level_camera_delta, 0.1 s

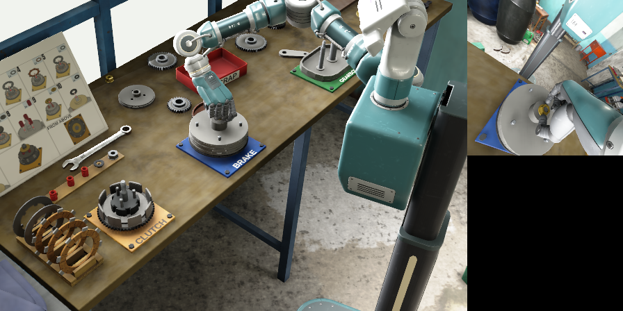R -3 1090 1368, 0 100 0, 73 0 -68, 14, tips 17 26 107, 17 67 108, 6 43 74, -10 40 65, -21 39 59. Base. Camera 2044, 2 67 74, 100 -3 0

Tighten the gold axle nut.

R501500501501442499501t500500500i500500500m500500500r500500500l500500500 B500500500
